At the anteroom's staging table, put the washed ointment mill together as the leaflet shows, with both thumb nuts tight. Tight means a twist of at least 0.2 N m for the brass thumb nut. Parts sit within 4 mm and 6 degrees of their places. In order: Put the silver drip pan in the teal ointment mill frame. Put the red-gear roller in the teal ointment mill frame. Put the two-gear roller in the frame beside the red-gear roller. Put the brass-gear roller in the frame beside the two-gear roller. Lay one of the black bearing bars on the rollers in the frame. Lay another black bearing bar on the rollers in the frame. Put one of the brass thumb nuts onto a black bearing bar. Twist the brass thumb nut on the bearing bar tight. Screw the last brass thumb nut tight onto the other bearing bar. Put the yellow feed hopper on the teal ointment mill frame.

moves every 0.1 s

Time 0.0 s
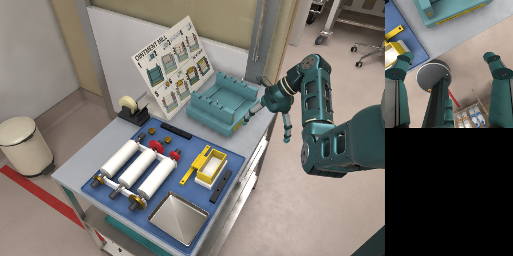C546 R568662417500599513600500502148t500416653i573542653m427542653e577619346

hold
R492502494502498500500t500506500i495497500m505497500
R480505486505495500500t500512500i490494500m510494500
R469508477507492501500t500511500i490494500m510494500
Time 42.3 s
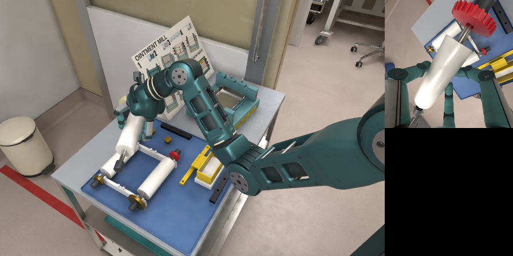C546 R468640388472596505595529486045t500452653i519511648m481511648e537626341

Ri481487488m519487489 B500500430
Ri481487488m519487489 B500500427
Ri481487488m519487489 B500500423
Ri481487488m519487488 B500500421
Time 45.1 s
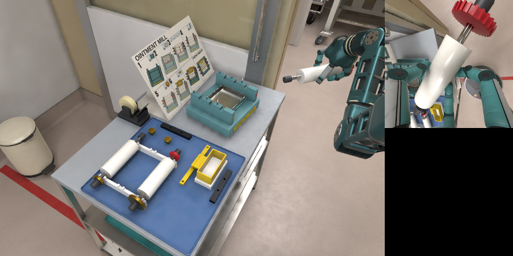C546 R614639451491595529530530410045t500452653i519511648m481511648e605627367

R497499503500499500500i482486488m518486488 B530502558
Ri482486488m518486488 B533502563
R498498500i482486488m518486488 B534502562
R499496497i482486488m518486488 B531502557
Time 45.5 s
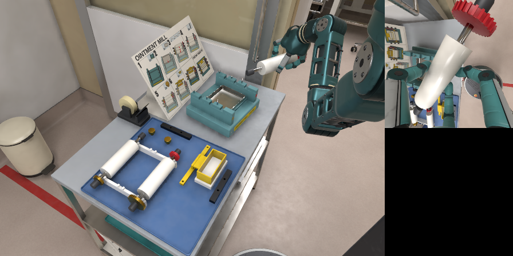C546 R581640469486596525548529417045t500452653i519511648m481511648e590626383

Ri482486488m518486488 B525501547
Ri482486488m518486488 B517501531
R504495496i482486488m518486488 B508500515
R505495497i482486488m518486488
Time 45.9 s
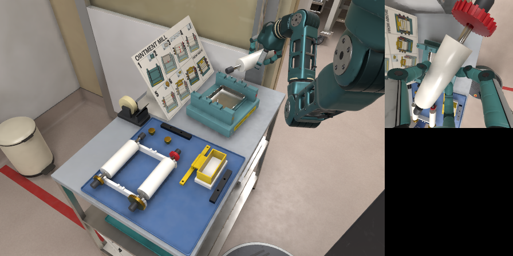C546 R566640473484596524555529421045t500452653i519511648m481511648e580626390

Ri482486488m518486488
Ri482486488m518486488
Ri482485488m518486489
Ri482485488m518485489
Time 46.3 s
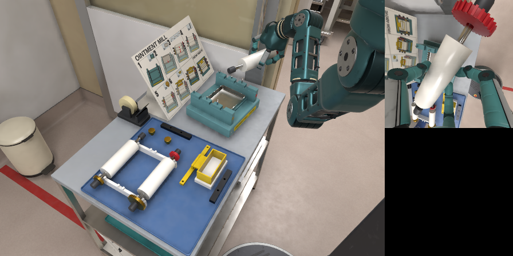C546 R567639473484596524554529421045t500452653i519511648m481511648e580626390

Ri482485488m517485488
Ri482485488m518485488
Ri482485488m518485488
Ri482485488m517485488
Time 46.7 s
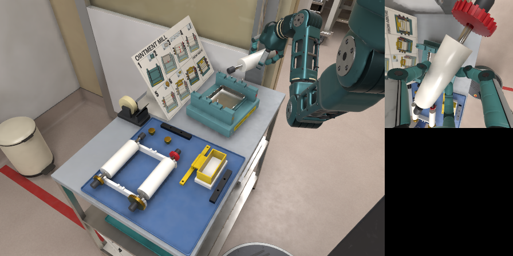C546 R567639473484596524554529421045t500452653i519511648m481511648e580626390

R499497499i482485488m517485488
R489500501500499500500i482485488m517485488
R476503504500497500500i482485488m517485488
R464499507502495501500i482485488m517485488
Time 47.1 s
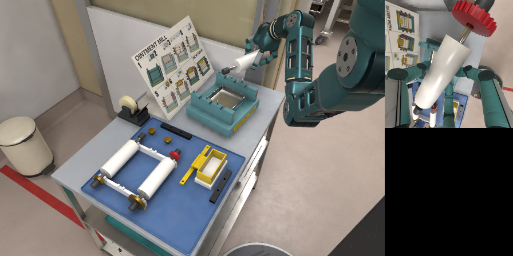C546 R560641474483596523557529423045t500452653i519511648m481511648e578626391

R456493509503492502500i482485488m517485488
R455500509504490503500i482485488m517485488
R458514507505490504500i482485488m517485488
R466529505505491504500i482485488m517485489
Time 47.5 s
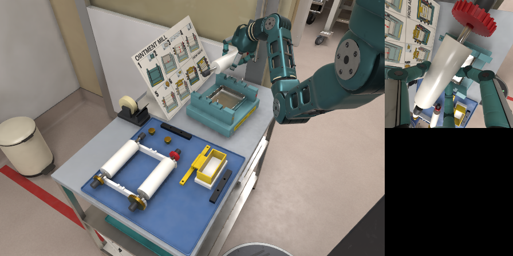C546 R540646479476594525566535433045t500452653i519511648m481511648e572625393

R474537504505491504500i482485488m517485489
R481538502504493504500i483485488m517485489
R487535501503495504500i483485489m517485489
R492526500503496503500i483485489m517485489
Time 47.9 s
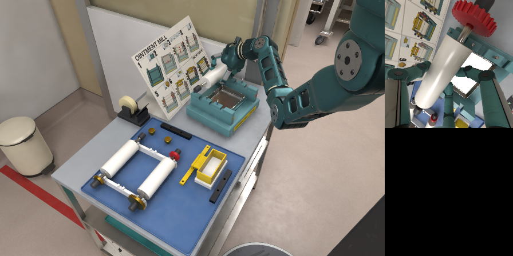C546 R532663480469591526570541442045t500452653i519511648m481511648e570627390

R495517499i483485489m517485489
R498507499501499502500i482485488m517485489
R500501498m521488487
hold
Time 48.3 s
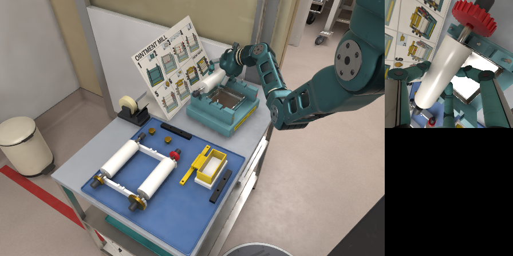C546 R531667480467591527571542443045t500452653i519511648m481511648e570627389

R501497499501500500500
R501497499
hold
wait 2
R501496498
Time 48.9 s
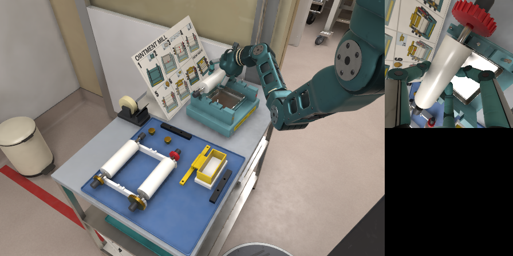C546 R531667480468591527571542443045t500452653i519511648m481511648e570627389

R501495498
hold
hold
R501504499500500501500
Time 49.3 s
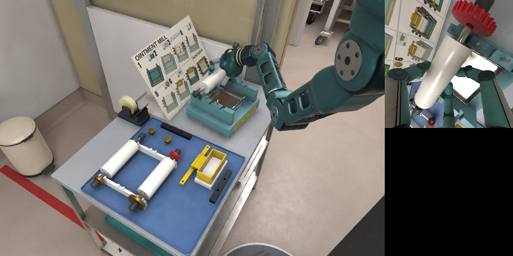C546 R531667480468591527571542443045t500452653i519511648m481511648e570627389

R501511500500500502500
R502513500
R501511499
R501510498
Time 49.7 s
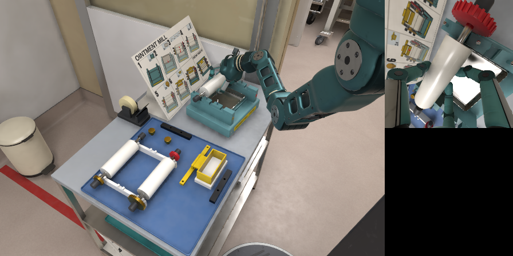C546 R531674480466590527570543443045t500452653i519511648m481511648e570627389

R501509498
R501506499
R500506499500500500500t500530492i485491491m516491491
R500504499t500511499i495497498m506497498
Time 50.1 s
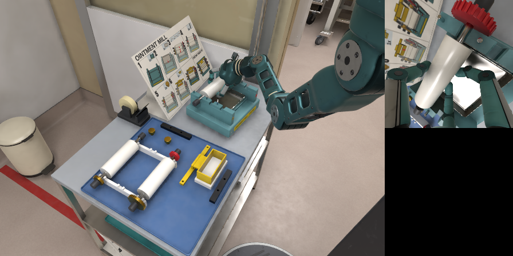C546 R531678480467591526570542443045t500451653i519511648m481511648e570627389

Rt500499500i501500500m499500500
Ri502501500m499501500
R501498499t500499500i502501500m498501500
Rt500499500i502501500m498501500
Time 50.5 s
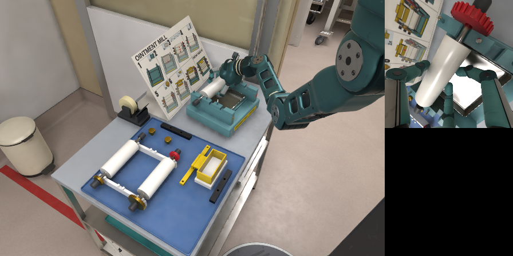C546 R531677480466590527570543443051t500448653i521512648m479512649e570627389

Rt500496500i507504502m493504501
Rt500490499i522513503m479512502
Rt500492499i524514503m475514502
Rt500497500i517510502m483510502
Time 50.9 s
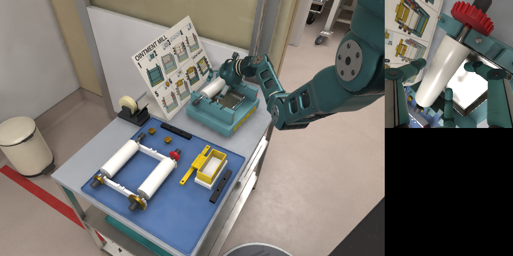C546 R531677480466590527570543443087t500440652i541524652m459524651e570627389

R501498499t500503500i507504501m493504501
R504487496t500505500
R508475493t500505500
R511469491t500504500
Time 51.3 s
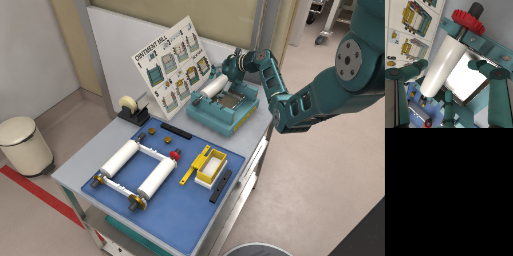C546 R534670478466590527570543443089t500445652i545526652m456526652e571628387

R512467490t500504500
R509473492t500503500
R506483495
R503491498
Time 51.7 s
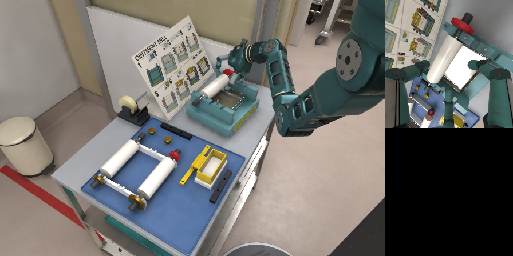C546 R537660475466590527570543443087t500448652i545526652m456526652e573630385

hold
R500499501
hold
hold
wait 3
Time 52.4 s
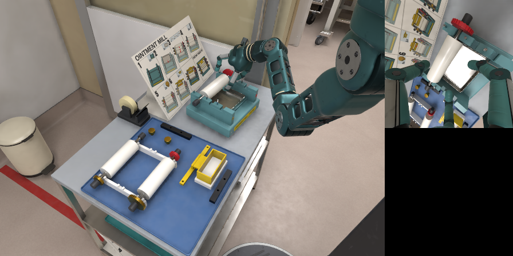C546 R537659475466590527570543443087t500448652i545526652m456526652e573630386

R499501501
hold
hold
hold
R492499498504495499500i501500500m499501500
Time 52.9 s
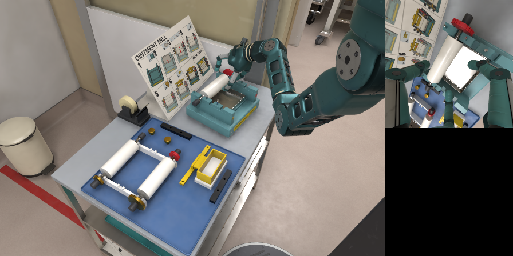C546 R537659475466590527570543443087t500448652i545526652m456526652e573629386

R482497496508489497500
R473495494512483495500
R466494492515479495500
R463493488517477494500
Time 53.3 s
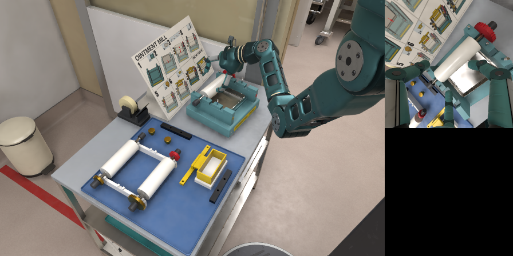C546 R526658473465587534584545470088t500448652i545526652m455526652e570630384

R462492486517477494500
R463493484517477494500
R464493482517476493500
R465493479516476492500
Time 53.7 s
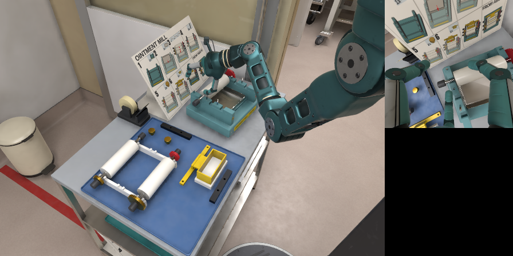C546 R509654466460581543591538513088t500448652i545526652m455526652e565631382

R465493477516477492500
R467493474516477492500
R468494472516476491500
R470495470516476491500
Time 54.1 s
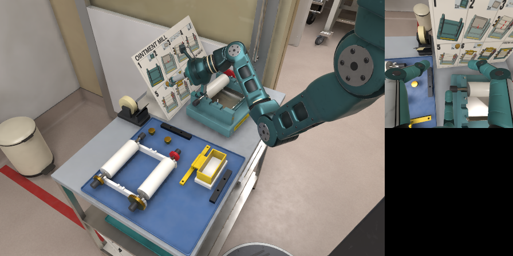C546 R494651455454575547583518552088t500448652i545526652m455526652e560631379

R472496469516477491500
R474498466516477490500
R476499464515477490500
R478500463515477490500
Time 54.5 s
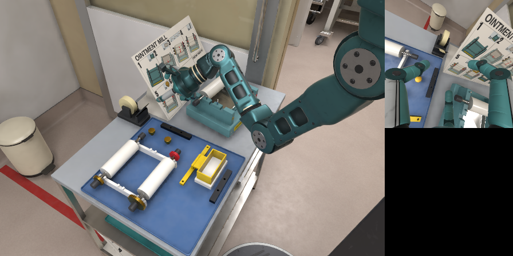C546 R482650440448570548560490579088t500448652i545526652m455526652e555632374

R481502461515478489500
R484505460515478488500
R486507459515477488500
R489510458514477488500
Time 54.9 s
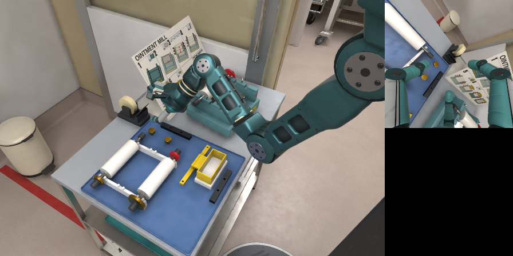C546 R475652423444568546526462589088t500448652i545526652m455526652e552634368

R492513457514477488500
R495515456515477488500
R498518456514478488500
R501522456514478487500
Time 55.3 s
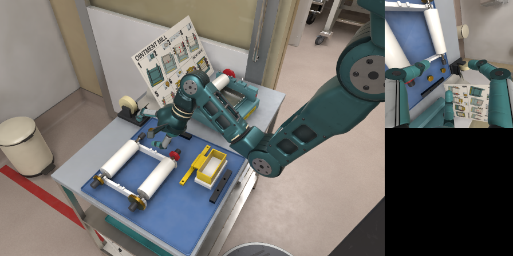C546 R472658403441569541487441580088t500448652i545526652m455526652e553637359

R504524458514478487500
R507527459513478487500
R509529462512479488500
R510527468510482489500
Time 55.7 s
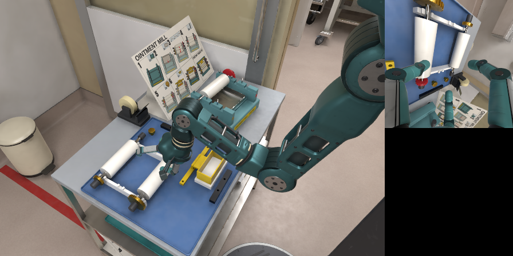C546 R475670385442573537451433556088t500448652i545526652m455526652e557639350

R509522475508486491500
R507516482505490494500
R506511489503493496500
R503505494502496498500
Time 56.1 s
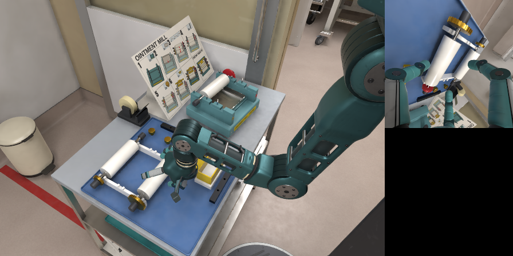C546 R479678376443575534436434540088t500448652i545526652m455526652e561640346

R501502498
hold
hold
hold
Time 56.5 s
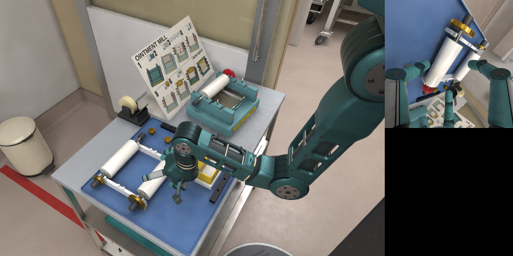C546 R479679376443575534435434538088t500448652i545526652m455526652e562640346

R494507503
R489514506500500499500
R488516507
R488515507
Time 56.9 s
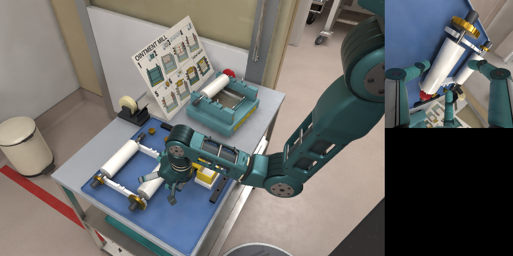C546 R475684378444576534435435539088t500448652i545526652m455526652e558639347

R489515506
R490514506
R492512505
R493508504
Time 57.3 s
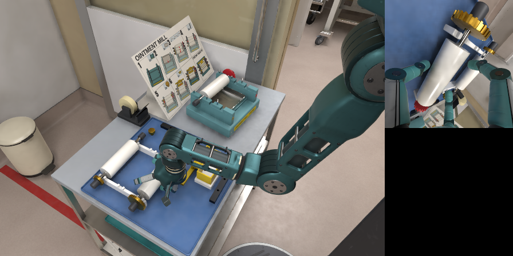C546 R470690380444576534435435538088t500448652i545526652m455526652e554638349

R496505502
R499502501
hold
Rt500503500i498499500m503498500
Rt500508500i493496500m507496500
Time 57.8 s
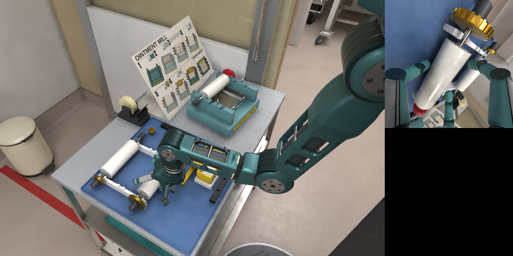C546 R470691381444576534435435538087t500449652i545526652m455526652e553638349

Rt500512500i490494500m511494500
Rt500508500i490494500m510494500
Rt500498500i490494500m510494501
Ri490494500m509495500
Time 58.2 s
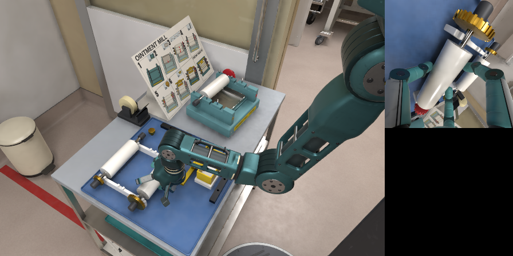C546 R470691381444576534435435539066t500454653i534520652m467519652e554638349

Rt500509498i493496498m507496498
Rt500523495i483490493m517490493
Rt500533490i473484485m527484485
Rt500535488i471483483m529483483
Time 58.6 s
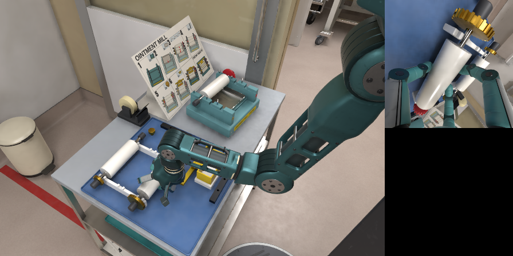C546 R469691381444576534435435538052t500454653i524514650m476514650e553638349

R501497499i475485485m526485485
R502488499i478487487m522487487
R502476499i480488488m520488488
R502467499i482490490m517490490
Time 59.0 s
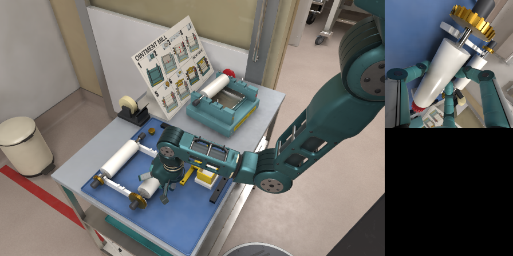C546 R469687381444576533435435539042t500450653i517510646m484509647e553638349

R502462499i485491492m514492492
R501470499
R500481500i486490492m513491492
R500490500i486490492m513491492
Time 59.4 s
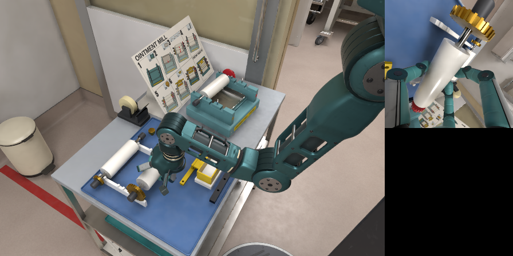C546 R470676381444576533435435539042t500450653i517510647m484509647e552638349

R500494500i486489492m513490492
Ri486489492m513490492
Ri486489491m513490492
Ri486488491m512490492
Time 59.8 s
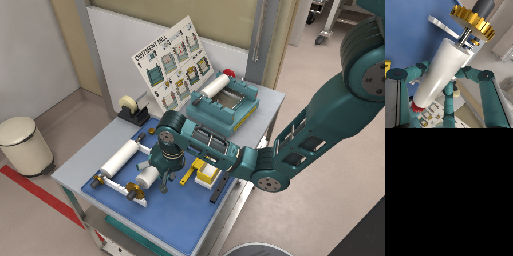C546 R470675381444576534435434539042t500450653i517510647m484509647e551638350

Ri487488491m512489492
R500495500500500500500i487488491m512489492
R498484506501500504500i487487491m512489492
R496472514503501509500i487487491m512488492
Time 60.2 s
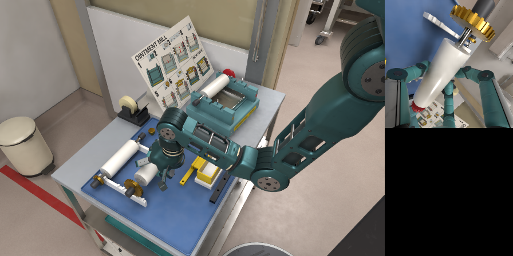C546 R468670383440572535438431538042t500450653i517510647m484509647e551638350

R496461520504501512500i488487491m511488492
R497455523505501513500i488487491m511488492
R497454528506501513500i488486491m511488492
R498457533507502512500i488486492m511488493
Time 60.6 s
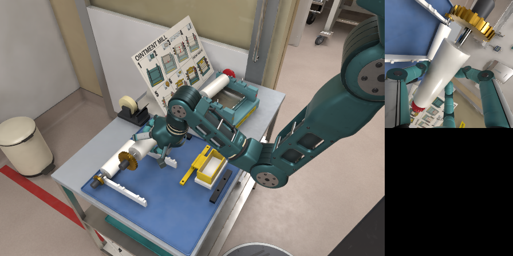C546 R466652394428557541454418533042t500450653i517510647m484509647e552637352

R499462539507502509500i489486492m510488493
R500469543506502507500i489486492m510488493
R504477547505502504500i489486492m510488493
R508483549505503502500i489486492m510488493
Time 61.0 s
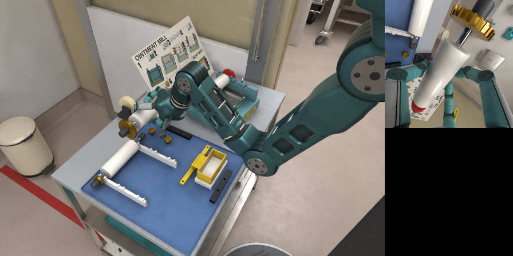C546 R466640415425546547462411527042t500450653i517510647m484509647e549635360

R513488550504503501500i489486492m509487493
R518493550503503499500i490486492m509487493
R522496549503503498500i490486492m509487493
R526496546503502498500t500539487i490485492m508487493
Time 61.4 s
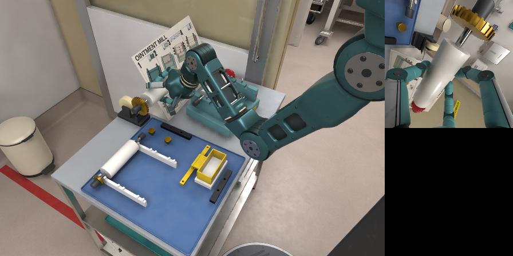C546 R474639437427545552462411524042t500450653i517510647m484509647e548632370

R530497543503502499500i490485492m508487493
R534497541504503499500i491485492m508487493
R538498537504503498500i491485493m508487494
R540498535504503498500i491485493m507487494
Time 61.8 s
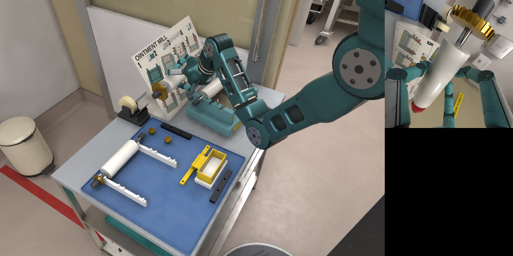C546 R490639456430543556461410521042t500450653i517510647m484509647e553631377

R543501531503503498500i491485493m507487494
R545504527502503498500i491485493m507487494
R547509523501503497500i492485492m507487494
R547514519500503496500i492484493m506487494
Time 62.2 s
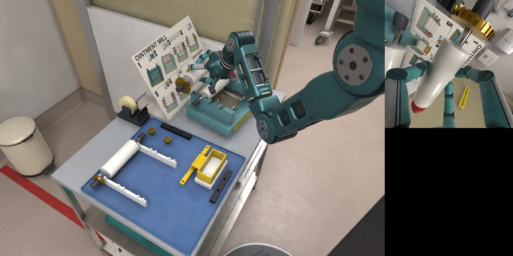C546 R509642468433544560459411521042t500450653i517510647m484509647e560630381

R546520514498503496500i492484493m506487494
R543525510496503496500i492484493m506487494
R537527506494502497500i492484493m506487495
R531526504493502497500i493484493m505487495
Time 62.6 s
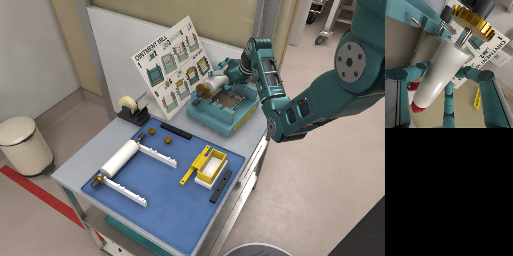C546 R527655472437552558456415529043t500450653i517510647m484509647e567631382

R522520501495502498500i493484493m505486495
R514512499497501498500i493484493m505486494
R507505498i493484493m505486495
R503499499i494484494m504486495
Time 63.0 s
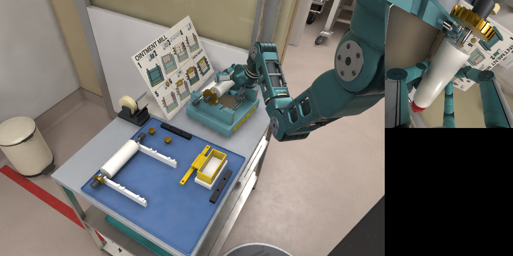C546 R532661473439555557455417533043t500450653i517510647m484509647e569631383

Ri494483494m504486495
R501497499i494483494m504486495
Ri494483493m504486495
Ri494483493m503486495
Ri494483493m503486495
Ri495483494m503486496
R501497498i495483494m503486496
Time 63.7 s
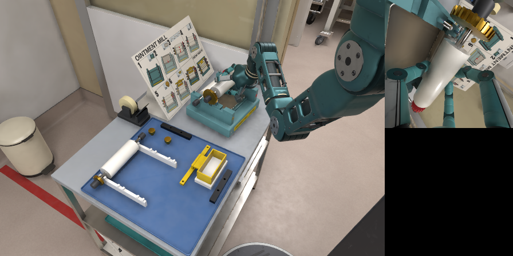C546 R532661473439555557455417533043t500451653i517510647m483510647e569631383

R501496497i495483494m503486496
Ri495483494m502485496
Ri496482494m502485496
Ri496482494m502485496
Ri496482494m502485496
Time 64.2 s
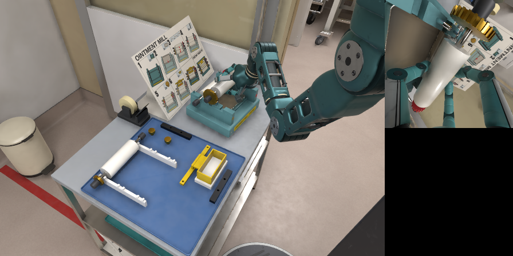C546 R533660473439555557455417533043t500451653i517510647m483510647e569631382

R500502499i496482494m502485496
R500509499499501499500i496482494m501485496
R500513499i496482495m501485496
R500513499i496483495m501484496
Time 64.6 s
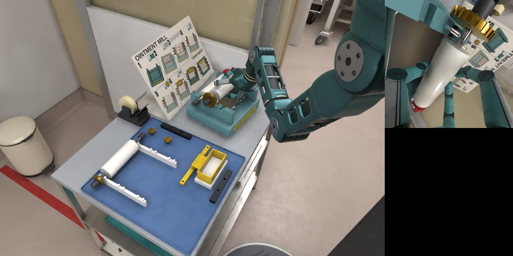C546 R532666473440556557455418534043t500451653i517510647m483510647e569631382

R500512499i496483495m501484496
R501510498i496483494m501484496
R501508498i496483494m501484496
R501506499i496483495m500484496
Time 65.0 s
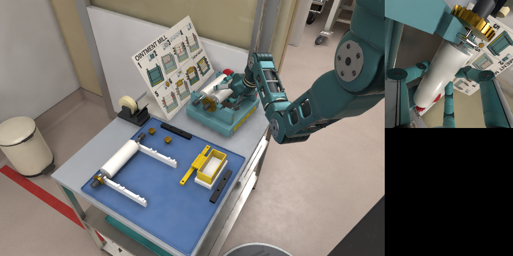C546 R532671473440556557455418534043t500451653i517510647m483510647e569632381

R501505499500500500500t500521496i496494498m502494499
Rt500501500i500500501m501500500
Rt500499500i501500500m499500500
Rt500499500i501501500m498501500
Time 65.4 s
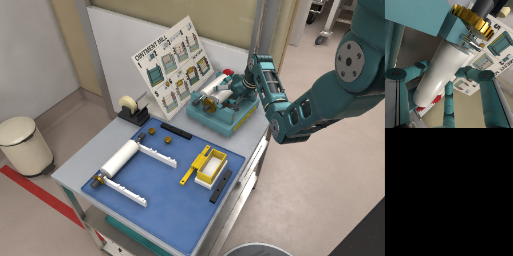C546 R532671473440556557455417533046t500447653i518511648m483510647e569632381

Rt500499500i502501500m498501500
Rt500499500i503502500m497502500
Rt500493500i516509503m484509503
R500501499500500500500t500491500i527516504m472516504
